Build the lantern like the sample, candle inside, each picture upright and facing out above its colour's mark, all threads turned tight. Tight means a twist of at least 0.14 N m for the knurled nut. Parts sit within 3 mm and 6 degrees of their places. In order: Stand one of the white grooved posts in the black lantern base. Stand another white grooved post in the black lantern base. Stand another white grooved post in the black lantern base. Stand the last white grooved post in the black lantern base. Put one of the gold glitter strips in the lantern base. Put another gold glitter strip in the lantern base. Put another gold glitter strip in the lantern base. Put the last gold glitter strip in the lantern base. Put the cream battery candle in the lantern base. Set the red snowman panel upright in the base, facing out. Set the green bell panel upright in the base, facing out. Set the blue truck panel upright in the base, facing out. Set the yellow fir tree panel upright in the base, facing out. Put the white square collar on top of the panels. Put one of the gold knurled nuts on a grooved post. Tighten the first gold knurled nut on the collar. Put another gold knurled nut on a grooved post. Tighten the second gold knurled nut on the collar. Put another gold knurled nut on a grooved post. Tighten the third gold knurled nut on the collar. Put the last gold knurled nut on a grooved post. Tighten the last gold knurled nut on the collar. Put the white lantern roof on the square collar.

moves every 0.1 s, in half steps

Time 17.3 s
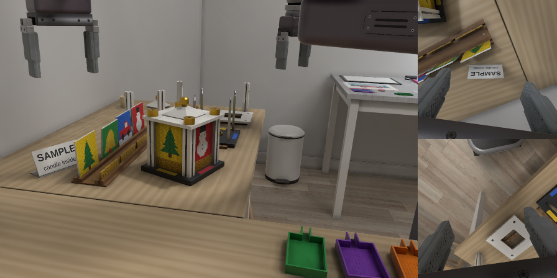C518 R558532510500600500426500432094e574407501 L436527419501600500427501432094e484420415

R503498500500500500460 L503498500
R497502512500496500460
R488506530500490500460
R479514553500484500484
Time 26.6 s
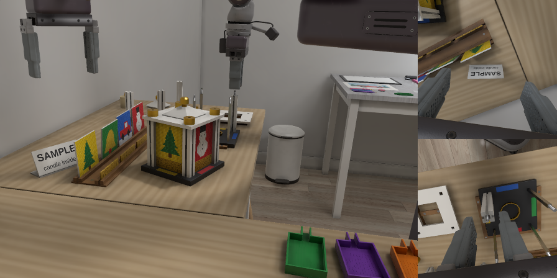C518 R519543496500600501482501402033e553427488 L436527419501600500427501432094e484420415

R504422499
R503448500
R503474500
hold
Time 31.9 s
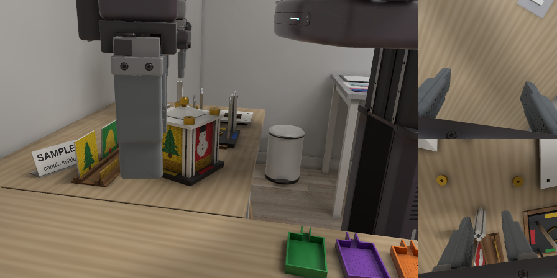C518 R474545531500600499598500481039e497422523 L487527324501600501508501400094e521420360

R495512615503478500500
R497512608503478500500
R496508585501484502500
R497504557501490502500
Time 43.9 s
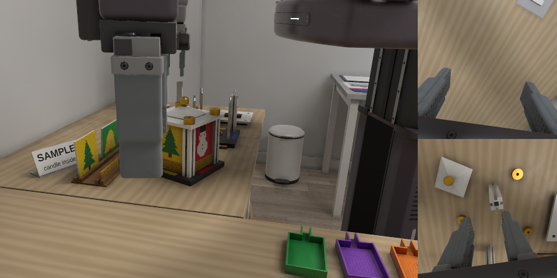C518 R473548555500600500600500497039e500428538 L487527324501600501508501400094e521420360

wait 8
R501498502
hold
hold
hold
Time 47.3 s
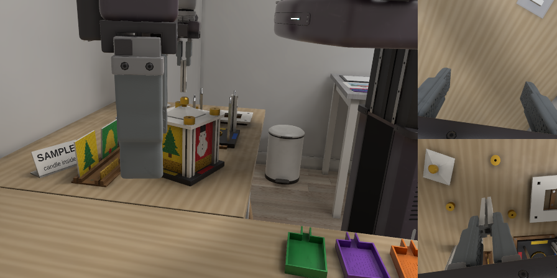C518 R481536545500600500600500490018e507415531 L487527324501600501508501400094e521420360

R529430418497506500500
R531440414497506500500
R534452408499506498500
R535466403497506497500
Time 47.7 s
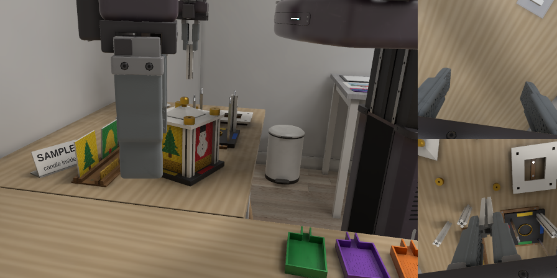C518 R487524527500600501599500486018e515402518 L487527324501600501508501400094e520420360

R535478400496506498500
R535490400497506500500
R535496406497506500500
R526500427
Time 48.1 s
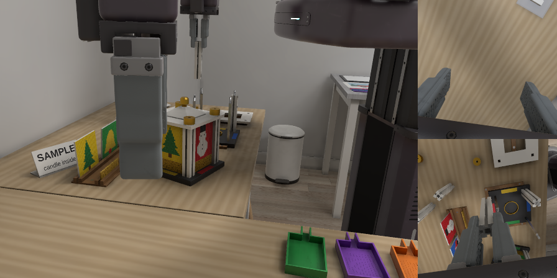C518 R494521507500600500598500482018e520398505 L487527324501600501508501400094e520420360

R516500453497502500500
R510500477
hold
hold
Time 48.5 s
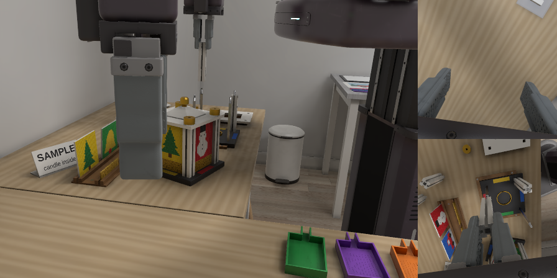C518 R496521500501600500598499481018e520398501 L487527324501600501508501400094e520420360

hold
hold
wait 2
R501500504
hold
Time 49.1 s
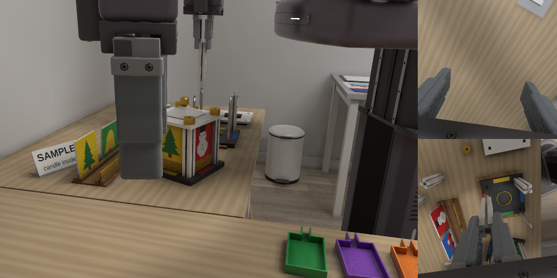C518 R496521500501600499598499481018e520398502 L487527324501600501508501400094e520420360

hold
hold
R503508500
R503518500
R503526500
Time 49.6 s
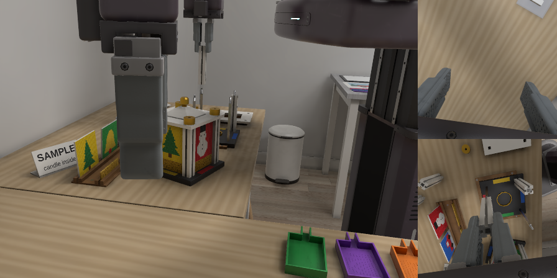C518 R496524500501600499598499481018e518399501 L487527324501600501508501400094e520420360

R501526502e472518500
R503526503e472518500
R503528503e472522500
R501534502e472528500
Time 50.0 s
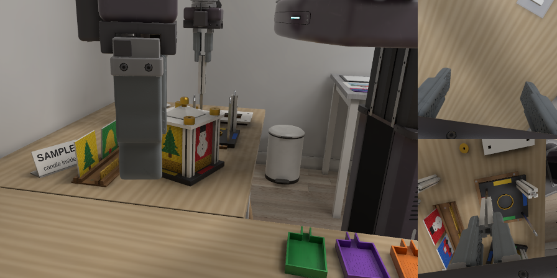C518 R496530500501600499598499481018e512404501 L487527324501600501508501400094e520420360

R501544502e463538499
R501568502e466562499 Le499502498
R501586502e480584501 Le497500497
R501584502e496584501 Le497500497
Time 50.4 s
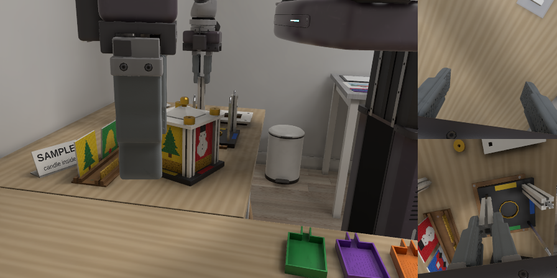C518 R496543500501600499598499481018e506416501 L487527324501600501508501400094e520420360

R501566502e501568502 Le497500497
R501544502498500501500e501546502 Le497500497
R501524502e501526502 Le497500497
R501508502e500508503
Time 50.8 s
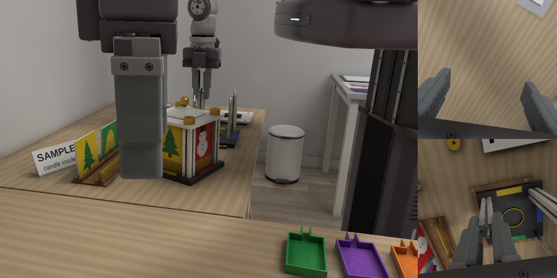C518 R496554500501600499598499481018e506427501 L487527324501600501508501400094e520419359

Re500502500
hold
hold
R501500502500500500515
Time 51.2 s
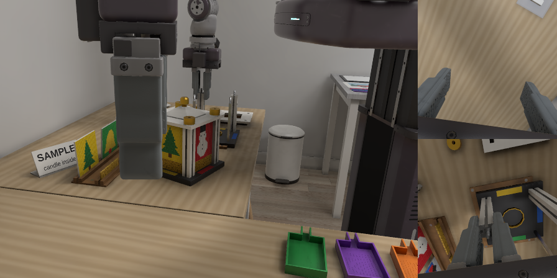C518 R496554500501600499598499481018e506427501 L487527324501600501508501400094e520419359

hold
hold
hold
hold
R504498502
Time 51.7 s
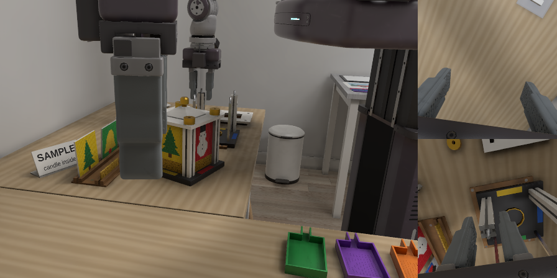C518 R496554500501600499598499481033e505427501 L487527324501600501508501400094e520419359

hold
hold
hold
R501474502500500500506
R498452504500502500500
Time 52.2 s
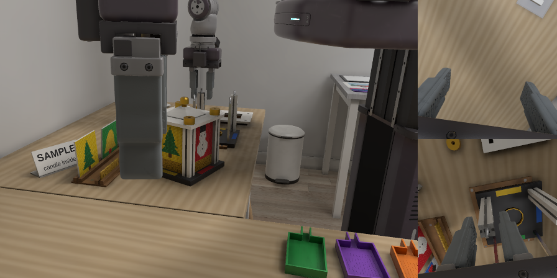C518 R496552500501600499598499481034e506425501 L487527324501600501508501400094e520419359

R480446516500518500500
R459452528500536500500
R443466538500550500500
R431488545500562500500
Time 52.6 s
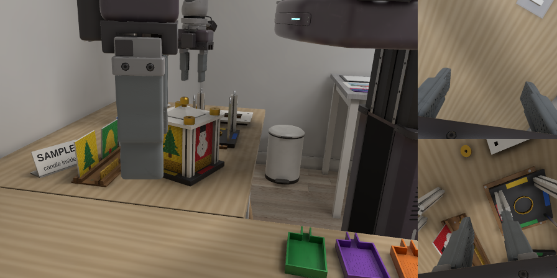C518 R488542505500600499591499460039e498415505 L487527324501600501508501400094e520419359

R424506553500570500500
R420518557503576500500
R423524554503574500500
R440522540501556502500
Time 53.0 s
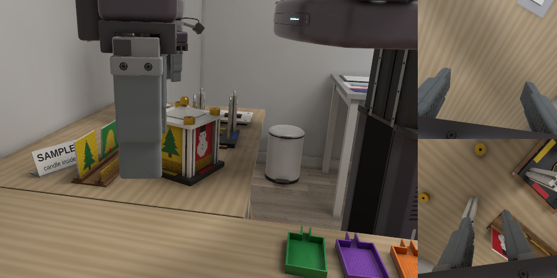C518 R472545515501600499559499420039e491420513 L487527324501600501508501400094e520419359

R460516527501536502500
R480508513501518502500
hold
hold
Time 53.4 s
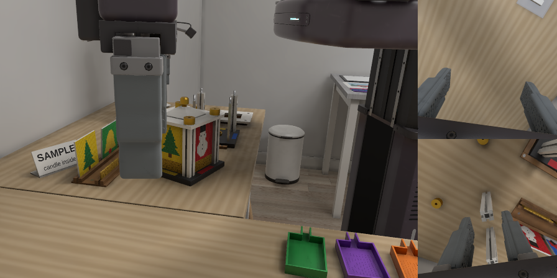C518 R466548519500600500545500411039e489424515 L487527324501600501508501400094e520419359

R503500500
R503512503
R503526503500502500500
R503536503
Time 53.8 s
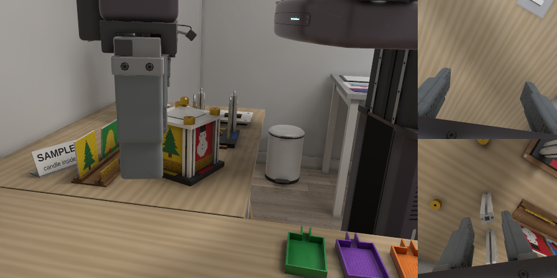C518 R466550519500600500545500411039e488426515 L487527324501600501508501400094e520419359

R501538502
R501530502
R501518502
R501508502
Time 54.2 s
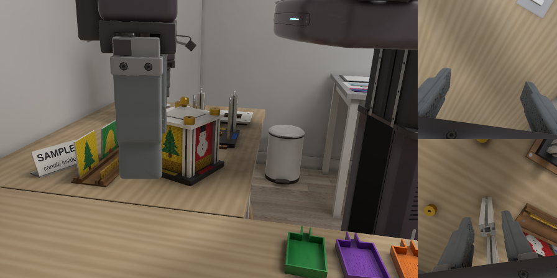C518 R466557519500600500544500410039e486432516 L487527324501600501508501400094e520419359

hold
hold
hold
R503498500498500501462
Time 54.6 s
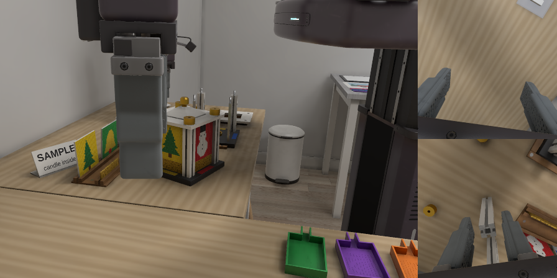C518 R466557519500600500544500410039e485432516 L487527324501600501508501400094e520419359

hold
hold
hold
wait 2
R504474499500504500500
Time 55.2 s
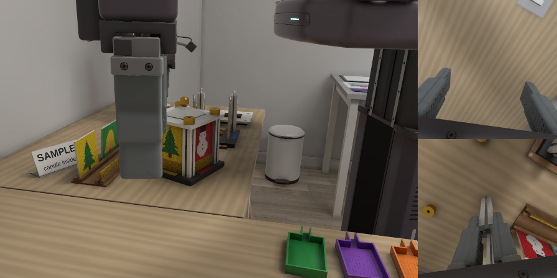C518 R466557519500600499544500410018e486432516 L487527324501600501508501400094e520419359

R511446494500514500500
R530426476500542500500
R549420458500570500500
R560418447499586498500
